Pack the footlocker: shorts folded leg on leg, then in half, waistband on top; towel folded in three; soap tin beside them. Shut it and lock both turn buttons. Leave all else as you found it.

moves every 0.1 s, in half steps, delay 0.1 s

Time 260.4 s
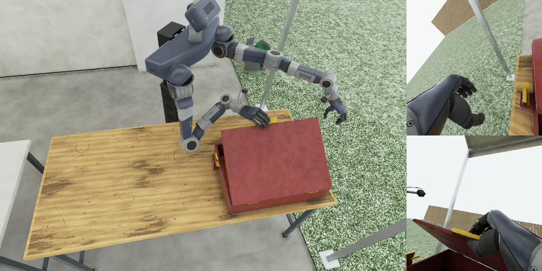C553 R586734452579546459519418445007t516534624i522555625m505556624r488556621l472555609e486768444 L684749471500600499417501556052t515486624i521420625m504419626r488420622l472417609e600700535

R493544526488496502500
R494540524491498502500
R495534519493500501500
R496528517494498502500
R498514510497498503500
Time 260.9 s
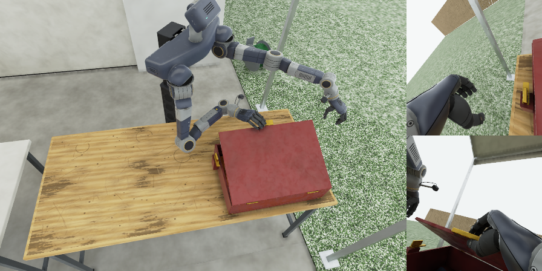C553 R585746458579542455520413454007t516534624i522555625m505556624r488556621l472555609e482769444 L684749471500600499417500556052t515486624i521420625m504419626r488420622l472417609e600700535

R498502504
hold
hold
R498510507498500501500m500496499r500498499l501499500
R498522513494500502500
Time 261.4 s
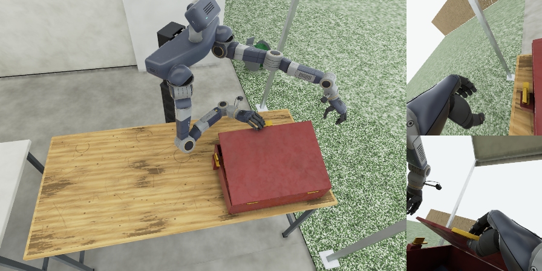C553 R585748459579541455521413456007t516534624i522555625m505556624r488556621l472555609e481768443 L684749471500600499417501556052t515486624i521420625m504419626r488420622l472417609e600700535

R496532517491498502500
R496540517491498502500
R496544517491498502500
R496548517490500503500
R496548517490500503500
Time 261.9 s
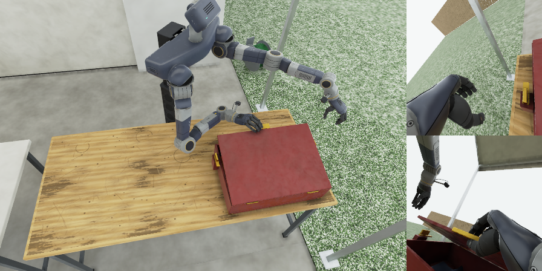C553 R585759463579538452522409465007t516534624i522555625m504556625r488556621l473554609e482768442 L684749471500600499417501556052t515486624i521420625m504419626r488420622l472417609e600700535

R496544514490500503500
R498540513491498502500
R498538510493498504500
R498534510494500505500
R499530508495500504500
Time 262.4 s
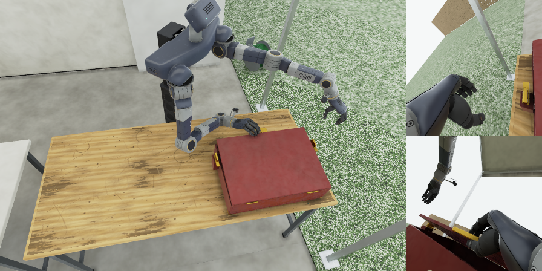C553 R584771465579533449523406475007t516534624i522555625m504556625r488556621l473554609e483768442 L684749471500600499417501556052t515486624i521420625m504419626r488420622l472417609e600700535

R498526507497500503500
R498522507497500503500
R500520506498500504500
R500516506498500504500
R500514506498500504500
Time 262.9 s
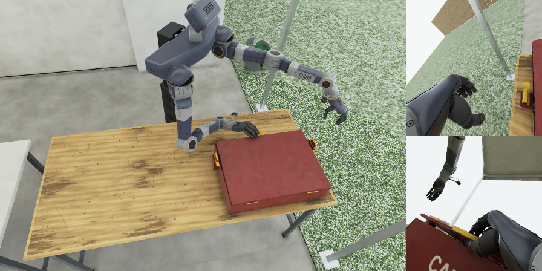C553 R584778466579531447524405480007t516534624i522555625m504557625r488556621l473554609e484769444 L684749471500600499417501556052t515486624i521420625m504419626r488420622l472417609e600700535

R500512506
R498510504501500504500
R498510504500500503500
R500508506
R500508506501502504500
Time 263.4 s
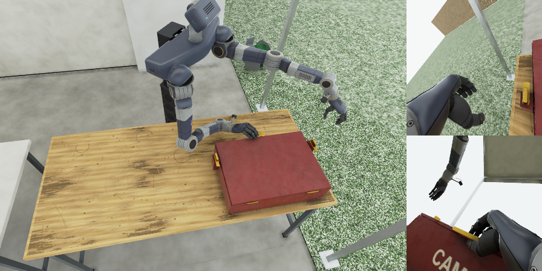C553 R584781466579529446523404483008t516534624i522556625m504557625r488557621l473554609e484769444 L684749471500600499417501556052t515486624i521420625m504419626r488420622l472417609e600700535

hold
R501506504502500506500m500493497
hold
hold
R500502503t502516494i499492497m500496498r500498499
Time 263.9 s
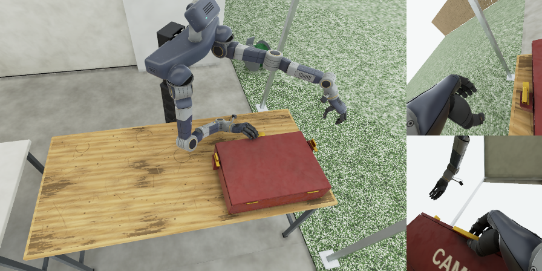C553 R584781466579529446524404484008t516535624i522557625m504558626r487557621l473554609e484769445 L683749471500600499417501556052t515486624i521420625m504419626r488420622l472417609e600700535

R500498503t500499500i500499500m501500500r500499500
Rt500499500i500501500m500501500r500502500l500502500
R500498503t500498500i500503500m500503500r500503500l500503500
Rt501497500i500503500m500504500r500504500l500505500
Rt500493500i500508500m500507500r500508500l498512500
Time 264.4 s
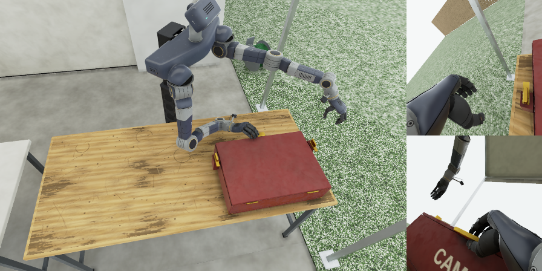C553 R584781467579531447525405483013t516532624i521560626m504561626r487560621l473556609e484769444 L684749472500600499417501556052t515486624i521420625m504419626r488420622l472417609e600700535

Rt500490500i500511500m500510500r500511500l499512501
Rt499493500l500510501
R499500496l501508500
R498500494
hold
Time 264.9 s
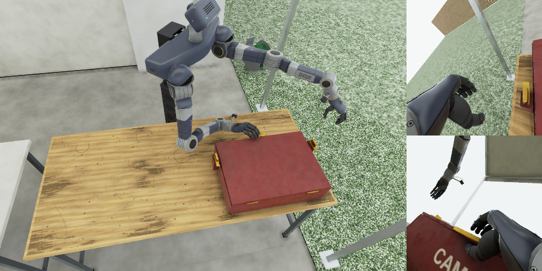C553 R584781466578531446526405482033t515523624i522571626m504571626r487571622l472572609e484769444 L684749472500600499417501556052t515486624i521420625m504419626r488420622l472417609e600700535

hold
R499498498
hold
R496498501t500499500m500501500r500501500l500501500
R486498509
R476500515t500498500i499502500m500502500r500502500l500502500
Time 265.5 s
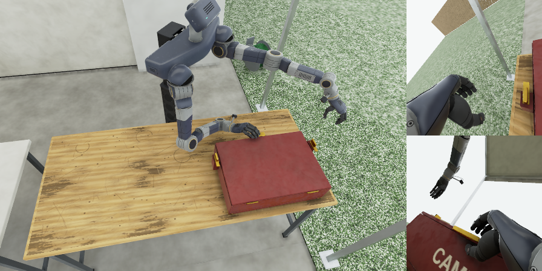C553 R584781466578531446526405482034t515522624i522571626m504571626r487572622l473574609e484769444 L684749471500600499417501556052t515486624i521420625m504419626r488420622l472417609e600700535

R470500520l500501500
R468498521t500498500i500502500m500502500r500502500l500502500
R467498523
R467496523t500498500i500502500m500502500r500502500l500502500
R467494520
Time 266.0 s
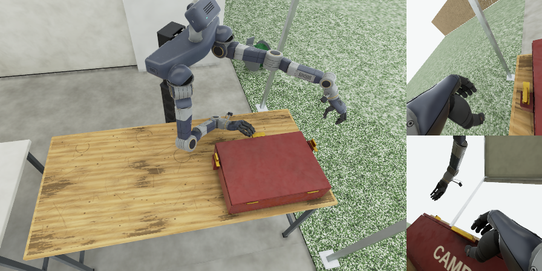C553 R577781471578531446526405482039t515520624i521574626m504574626r487574622l473576609e483769444 L684749472500600499417501556052t515486624i521420625m504419626r488420622l472417609e600700535

R472492516501500502500
R476486509506498510500e491494486
R481480505510494518500
R484470503514492522500
R486462502515492524500
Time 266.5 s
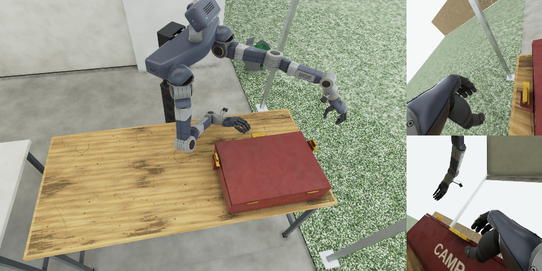C553 R570778475577539449533408479042t515519624i521575626m504575626r487575622l473577609e482767440 L684749472500600499417501556052t515486624i521420625m504419626r488420622l472417609e600700535

R487454500512492524500
R490448501512492524500
R493440501514492522500
R494440500512492521500
R497462500507496512500
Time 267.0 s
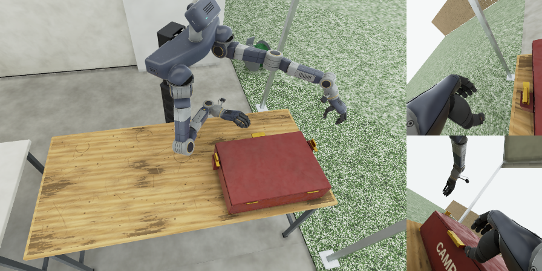C553 R567766475569562462554421471042t515519624i521575626m504575626r487575622l473578609e480763433 L684749471500600499417501556052t515486624i521420625m504419626r488420622l472417609e600700535

R498486501
R498498501500500500500
hold
hold
hold
hold
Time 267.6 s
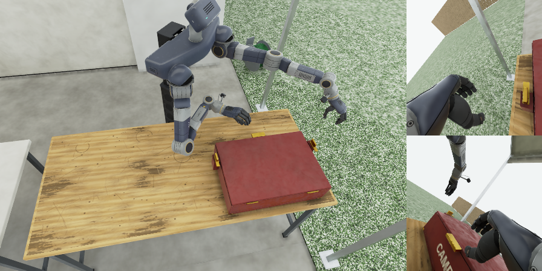C553 R567762475566567466560426469042t515519624i521575626m504575626r487576622l473578609e480763433 L684749471500600499417501556052t515486624i521420625m504419626r488420622l472417609e600700535

R497500503
R498500504
hold
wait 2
B501502497
B502507488
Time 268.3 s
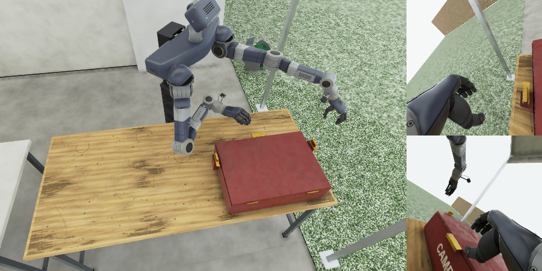C553 R567762476566567466559426469042t515519624i521575626m504575626r487576622l473578609e480763434 L684749471500600499417501556052t515486624i521420625m504419626r488420622l472417609e600700535

B505515474
B508524461
B511531450
B512536440
B514539433
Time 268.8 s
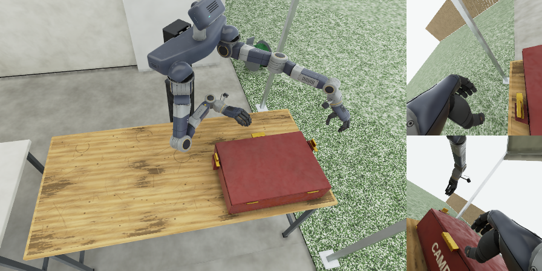C553 R567762473562567459555426463042t515519624i521575626m504575626r487576622l473578609e477763442 L683749456500600499424501565052t515486624i521420625m504419626r488420622l472417609e608700529

B516542429
B517543427
B516543427
B515541430
R497498503 B514537436
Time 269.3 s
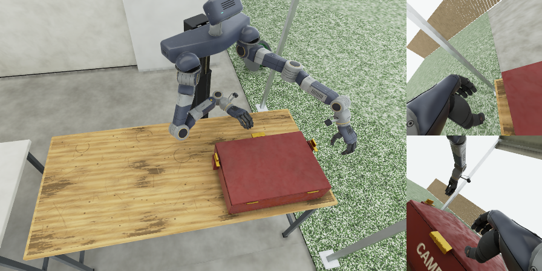C553 R569762468548567444544426449042t515519624i521575626m504575626r487576622l473578609e473763462 L676749420500600499445500583052t515486624i521420625m504419626r488420622l472417609e622700510

B512532444
B509527454
B507520466
B504512479
hold
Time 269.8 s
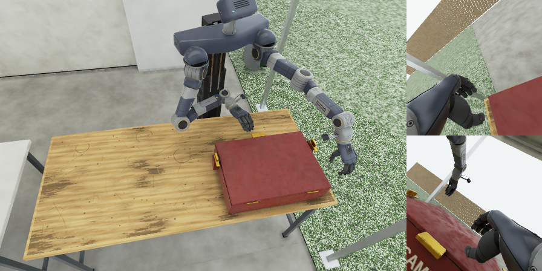C553 R570762464537567436533426442042t515519624i521575626m504575626r487576622l473578609e474763476 L666749397500600499461500592052t515486624i521420625m504419626r488420622l472417609e630700495

hold
hold
hold
hold
R502498499 L501500507m500501500l500501500
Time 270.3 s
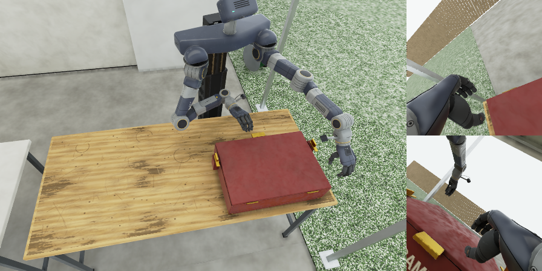C553 R569762463535567435532426441042t515519624i521575626m504575626r487576622l473578609e474763477 L663748394500600499463501593052t515486624i521420625m504419626r488420622l472417609e630700494

R493492482505500503500 L500496518500492500500
R486484468512498508500 L497496534500486500500
R484480459513498510500 L496500542500484500500
R483480455515498508500i500499500m500499500 L496500545500482500500t500498500m500501500r500501500
R478476440520496512500 L497498552500476500500t500499500i500501500
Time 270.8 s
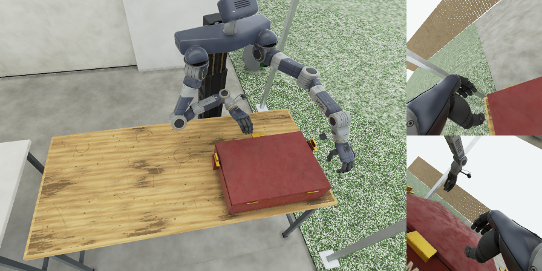C553 R567759457532573440536432436042t515519624i521575626m504575626r487576622l473578609e470761476 L664749400500600499455501589052t515487624i521420625m504420626r488420622l472418609e642701502

R474470428526496515500t500501500r500499500l500499500 L498498562501470502500l500501500
R470470431527496517500e493494495 L496500564501466502500t500494499i500503500m500502499r500501500e533480543
R471474438527496517500e492470462 L496500561501466502500t500499500i500500501m500501500r500501500l500501500
R469480448526496515500e487452448 L496500558501468502500t500493500i500503500m500502500r500501500
R470486458524498513500 L498500554500468500500t500499500i500501500m500500501r500501500l500501500
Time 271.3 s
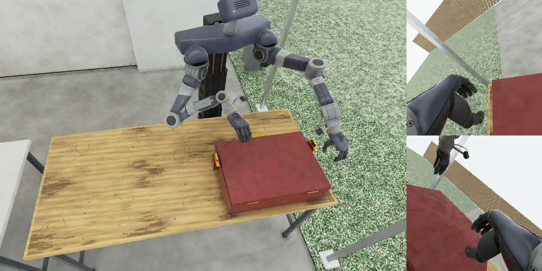C553 R559753440523589460546454424040t515519624i521574626m504575626r487575622l473577609e465756472 L664749415500600500432501574046t515483624i521422625m504422625r488421622l472419609e653697515

R469492469521510509500 L498500551500472500500t500501500
R468496477515524503500i500499500m500499500 L499500548501478502500r500501500l500501500
R466498479513530502500 L500502550501482502500m500501499
R466500479513532502500 L498502551500482500500r500501500
R465500480513532502500 L497502549500480500500e510490521
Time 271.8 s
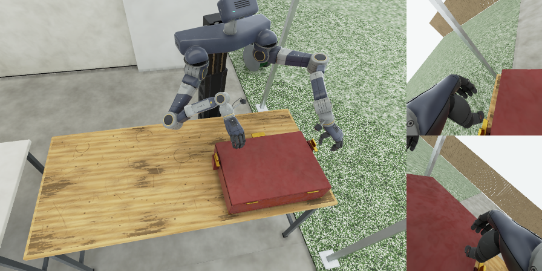C553 R550751431513596475538472412039t515520624i521574626m504574626r487575622l473577609e466750465 L664749429500600500417500555045t515483624i521423625m504423626r488422622l472420609e657694522

R465500480511530501500t500501500r500499500l500499500 L497504547501480502500t500499500i500501500r500501500l500501500e507490518
R463498481510530502500 L499504545501480502500e507494518
R466498484511532504500 L499504543503480500500
R469498485511530504500 L500504537502482499500m500501500
R471500485513530502500i500499500m500499500e514486483 L499506533500482500500t500499500i500501500m500500501r500501500l500501500
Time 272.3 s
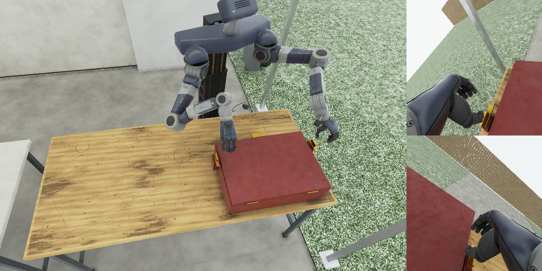C553 R541751427506598482513481403038t515520624i521573626m504574626r487574622l473576609e470749462 L664750440500600500408500540044t515482624i521424625m504423625r488423622l472421609e660692528

R474498488513530502500e514484480 L499506530500480500500t500495499i500503499m500501500
R477498491510530502500e507464471 L498506525500480500500t500499500i500501500m500500501
R481498493510530502500e477416451 L499506517500480500500m500501500
R482500494511530501500t500501500r500499500l500499500e469390448 L499506511501482502500t500501501r500501500l501501500
R483500496508532501500e481398459 L497506505501486502500t500501500
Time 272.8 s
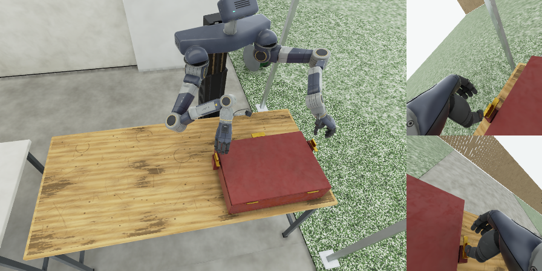C553 R534751423500600493483493402037t515520624i521572626m504573626r487574622l473576609e470739454 L664753448500600500402500521041t515480624i521425625m504424626r488424622l472422609e660693529

R486500499503532500500e494412468 L498506504500488500500t500499500i500501500m500501500l500501500
R490502501502532499500e501424476 L498506501500490500500t500500499
R490504501502534499500e509430479 L500506503500490500500t500499500r500501500
R490504501502534499500e510442484 L500506503500490500500m500501500
R489504499499534498500e512450487 L498508501500490500500i500501500l500501500
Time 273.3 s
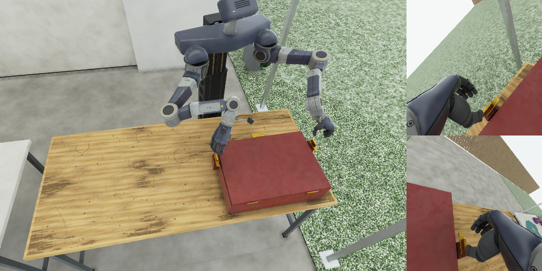C553 R531752422499600498456497410037t515521624i521572626m504573626r487573622l473575609e467715446 L664754448500600500401500510040t515480624i521426625m504425626r488425622l472423609e659694527

R492506499499532498500e517454489 L498508501500490500500
R492510499502532499500e521462490 L498508501500490500500t500499500m500501500r500501500
R492510499502532499500e522468492 L500508503500490500500t499500500
R491512502502534499500e522472492 L500510503500490500500t500499500i500501500
R491512502502534499500e519476495 L498510501500490500500
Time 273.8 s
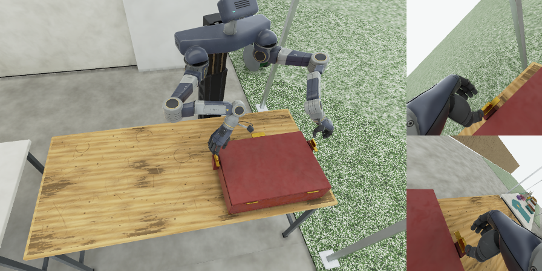C553 R528755422499600498428498431037t515521624i521572626m504573626r487573622l473575609e471703443 L664757449499600500400499499038t515480624i521427625m504427625r488426622l472424609e658696524

R493512501500532500500e523484493 L498510501499490498500m500501500l500501500
R494514502500532500500e522492495 L498508501499490498500
R494516502502532499500e522492495 L498510501500490500500t500499500i500501500r500501500
R496514501502532499500e517494496 L498510501500490500500i501500500
R496514501502532499500e517498496 L500508503500490500500i500501500m500501500l500501500
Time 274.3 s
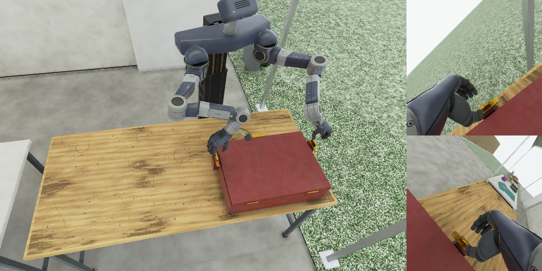C553 R526759422499600499410499457037t515521624i521572626m504573626r487573622l473575609e476699442 L664760448500600500401500490036t515479624i521428625m504428625r488426622l472425609e657698521

R497518503502532499500e517504496 L498512504500490500500i501500500
R497514503500530500500e517500496 L500508503500490500500i499500500
R500508503500518500500e509500498 L497506503i500499500
R500502503 L498502501i499500500m500499500
hold
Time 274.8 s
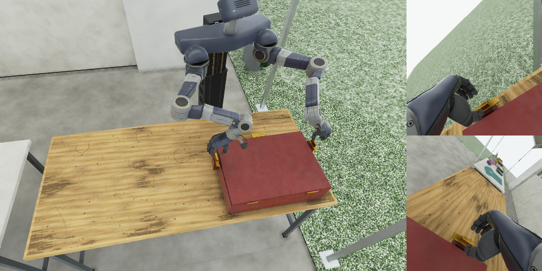C553 R526763422500600500402500482037t515521624i521572626m504573626r487573622l473575609e479699441 L664763449500600500402500481035t515478624i521428625m504429625r488427622l472425609e656699519

L500496503
R498502501t500501500i500498500m500499500r500499500l500499500 L498500504t500499500i501501500m500501500r500501500l500501500
R498510501i500499500e504500499 L498510501
R498520501i500499500r500498500l500498500e504496499 L498520501r500502500
R498524501t500506499i500496499m500498499e504496499 L498524501t500494499i500503499m500502499
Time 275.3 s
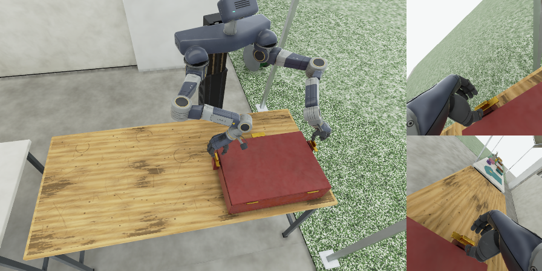C553 R526764422500600500402500482035t515522624i521571626m504572626r487572622l473574609e480699441 L664764449500600500402500482034t515478624i521429625m504428625r488428622l472426609e656700519

R498524501t500501500i500498500m500499500l500498500e512496498 L498524501t499500500i499500500m500501500l501502500
R498524501t500506499i500496499m500498499r500499500e512496498 L500524503t500493499i499504500m500502500
R498524501t500499500i500501500m500501500r500499500e512498498 L500524503t500501500i500501500r500501500
R498524501t500506499i500497500m500498500l500499500e512498498 L500524503t501493499i500503500m500502500l500501500
R498520501t500498500i500502500m500501500e512498498 L498522501t500502501i500499500m500501500
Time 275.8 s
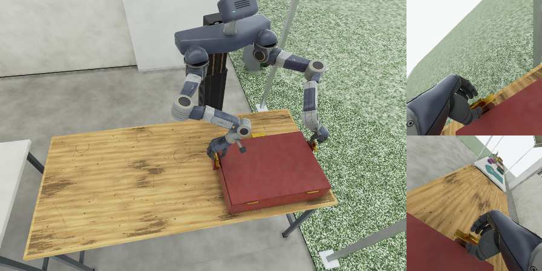C553 R526771422500600500402500482028t515526624i521568625m504570625r487570622l473572609e481698440 L664771449500600500402500482027t515473624i521432625m504431625r488429622l473428609e655704519

R497512503t500506499i500497500m500499500
R498504504t500497501i500502500m500499500 Lt500504501
L500498503
hold
hold
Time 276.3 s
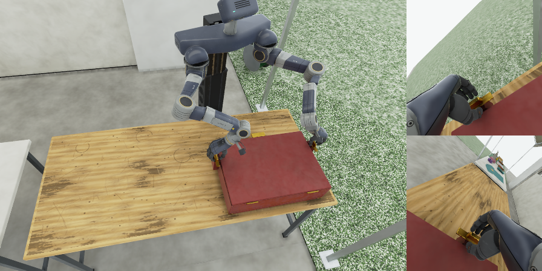C553 R526774422500600500402500482027t515526624i521568625m504569625r487570622l473572609e482697440 L664774448500600500402500482029t515475625i521431625m504432625r488430622l473428609e655705518

hold
L496500501
hold
R498498501
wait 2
Rt500501500r500499500l500499500 Lt500498500r500501500l500501500
Rt500505500i500496500m500496500r500495500l500495500 Lt500494500i500504500m500505500r500505500l500505500
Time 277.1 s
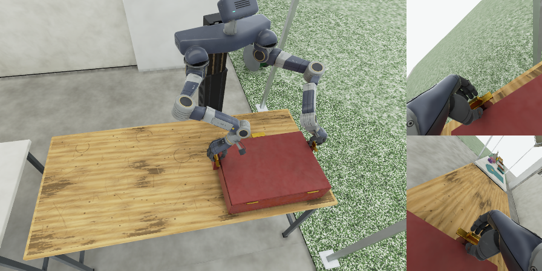C553 R526774422500600500402500482029t515525624i521569625m504569625r487570622l473572609e482697440 L664774448500600500402500482029t515475625i521431625m504432625r488430622l473429609e655706518

Lr500505500
Rt500505500i500496500m500496500r500495500l500495500 Lt500495500i500504500m500505500r500506500l500505500
Rt500504500i500496500m500496500r500495500l500495500 Lt500496500i500504500m500505500r500506500l500505500
Rt500504500i500496500m500496500r500495500l500495500 Lt500495500i500504500m500505500r500506500l500505500
Rt499504500i500496500m500496500r500495500l500495500 Lt500495500i500504500m500505500r500506500l500505500
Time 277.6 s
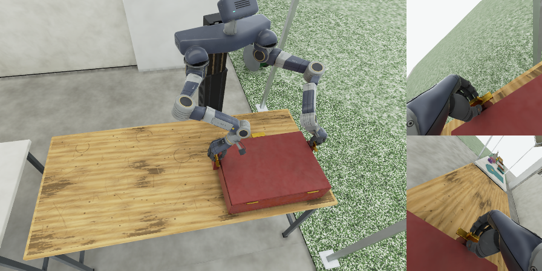C553 R526774422500600500402500482017t516532625i521564625m504563625r487562622l473564609e482697440 L664774448500600500402500482015t515467625i521437625m504439625r488439622l472436609e655706518

Rt499505500i500496500m500496500r500495500l500495500 Lt500495500i500504500m500505500r500506500l500505500
Rt500505500i500496500m500496500r500499500l500495500 Lt500495500i500504500m500503500r500506500l500505500
Rt500505500i500495500m500498500l500495500 Lt500500499i500505500m500500499r500500499l500505500
Rt500501500i500499500r500498499l500498500 Li500505500l500505500
Rt502517493i500491497m500495498r501496499 Lt500495499i500501500m500502500r500503499l500503500
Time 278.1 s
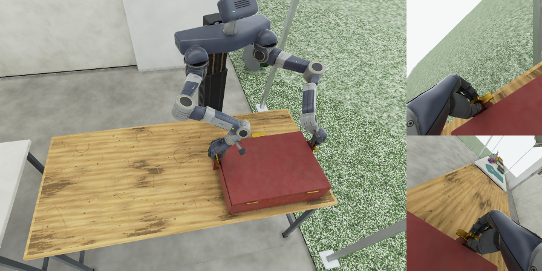C553 R526774422500600500402500482007t515537625i521559626m504559626r487560622l473556609e482697440 L664774448500600500402500482008t515465625i521442626m504442625r488442622l472444609e655706518

Rt504532483i499483492m500491495r501495498 Lt502478493i500508496m500507498r500503499
Rt506540476i499477489m500488494r501493497 Lt504463483i499517492m500511496r500505498
Ri499478489 Lt506457475i499522489m501514493r501507497
Ri500477489m501487494l500499500
Li500523489
Li500523489
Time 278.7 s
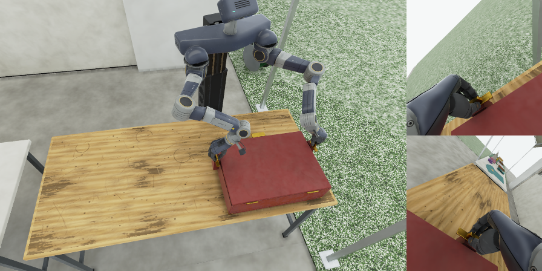C553 R526774422500600500402500481004t515540624i520558625m503559625r487559621l473556609e482697440 L664774448500600500402500482004t515461624i519443625m505442626r488442622l472446609e655706518

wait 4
Lm500515492
hold
hold
R500498503500494500500 L498498501500506500500
R503498503500486500500 L498498501500514500500
R503498503499480498500 L496498501500520500500
R503498503499478498500 L496498501500522500500
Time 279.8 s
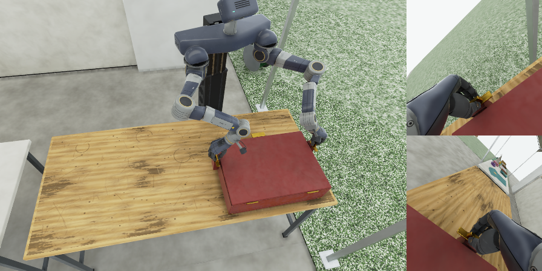C553 R526774422499600500403499474003t515540623i519559625m504558625r487558621l473555609e482697440 L664774448500600500401500489003t516461624i521442625m504443625r488444622l472446609e656705520

R505498503500476500500t504537478i501475488r500496499 L494498500500526500500
R505498503500474500500 L493498501500528500500e509490516
R505498503500472497500 L492498499498528501500t503460476i499526487r500502499
R508498504500472497500 L492498499498528501500
R508498504500470500500t502535479i501472487 L490498501498528501500t502462477i499528486m501514492
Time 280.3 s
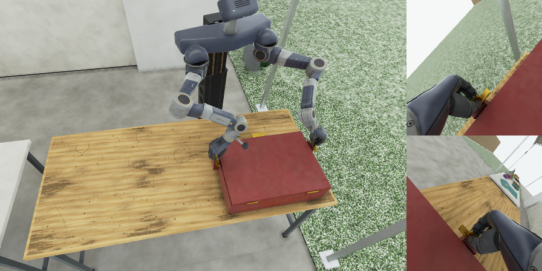C553 R526774422499600500412500452003t517542623i518561626m504558625r487554620l473555609e480695441 L663774449500600500401500513003t518459624i520439626m504444625r488447620l472446609e659704525

R510498502500470500500t501534480i501471486r501497499e497486503 L489498499498528501500t501463478r500502499
R511498504500472497500e495484504 L487498498498528501500e504492517
R510498502500474497500 L487498498500526503500
R510498502500478497500 L487498498500522503500t498463479i499530486r500501500
R508498504500484497500t499534479 L487498498498518501500
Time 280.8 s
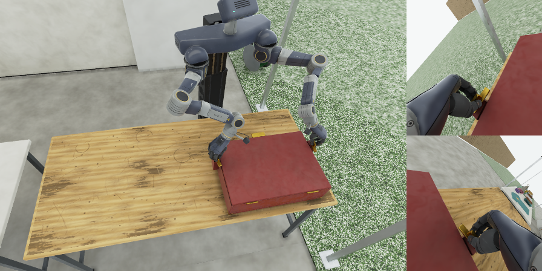C553 R527774423498600500426499433003t518542623i520562626m504557625r488553620l473555609e478692442 L663774449501600500406501535002t520459624i521439626m506444625r488449619l472446609e661702531

R507498502500490497500 L487498498498512501500
Lt497464478i500530485r500501500
Rt498534480
hold
Rt498526487i499477491m501491496 Lt498472486i500524490m499510495
Rt499509497i500492498m500497499r500499500 L492498499t498490496i500508497m499504498
R504498502t500499500i501501500m500501500r500501500l500501500 L494498502t500501500i501499500m501499500r500499500l500499500
